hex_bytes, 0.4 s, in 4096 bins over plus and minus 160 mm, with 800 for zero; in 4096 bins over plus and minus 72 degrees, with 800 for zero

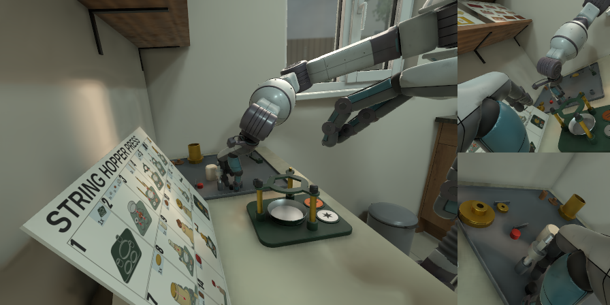R -14 319 651, -1 100 0, -61 0 79, 15, tips 21 33 153, 23 82 155, 9 54 93. L 198 110 251, -27 90 35, 54 45 -71, 119, tips 21 14 152, 30 -130 154, 6 -130 154. Base. Camera 344, -2 30 95, 100 7 0

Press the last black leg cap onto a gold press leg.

7FC7F67FC80A7F0800F868028368008117B4802800800800800800800800800800000800800800800800800800800800800800800
